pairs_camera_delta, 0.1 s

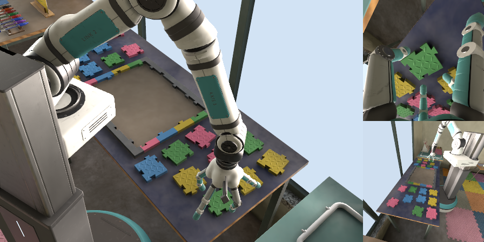R 117 220 1069, -3 72 70, -50 -61 61, 98, tips 0 -57 147, 110 -36 131, 34 46 147, -34 46 147, -110 -36 131. Base. Camera 938, 3 -71 -70

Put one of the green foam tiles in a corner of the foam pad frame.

position x=+0 y=+3 z=+2 rotation rx=+0.2 ry=+0.3 rz=+0.5 grip=+1 thumb thumb_x=+0 thumb_y=+0 thumb_z=+0 index index_x=+3 index_y=-1 index_z=-3 middle middle_x=+0 middle_y=+0 middle_z=+0 ring ring_x=+0 ring_y=+0 ring_z=+0 little little_x=-3 little_y=-1 little_z=-3 | base forward=+0 left=+0 turn_left=+0.0
